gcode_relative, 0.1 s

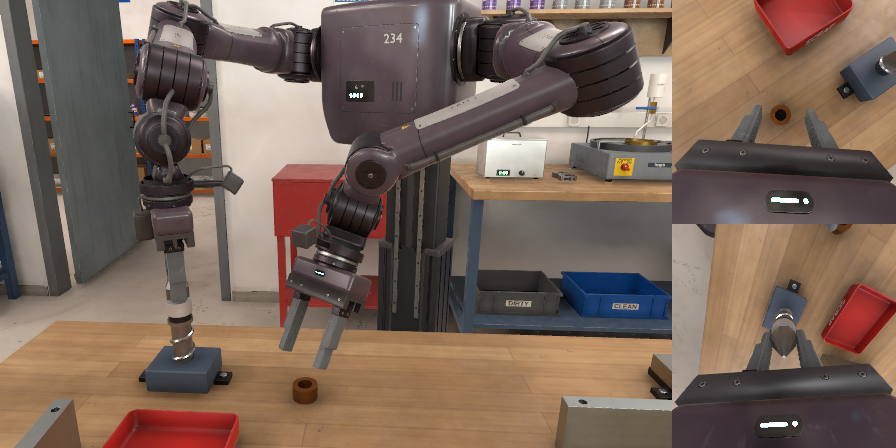R 583 -86 147, 0 0 -100, 58 81 0, 31. L 523 87 69, 49 -10 -87, -21 -98 0, 58. Base. Camera 1011 429 419, -83 -49 -27, -51 86 0

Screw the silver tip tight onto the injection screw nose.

T1 G91 G1 X0.0 Y0.0 Z0.0 A0.1 B0.0 C-11.9 S22.1
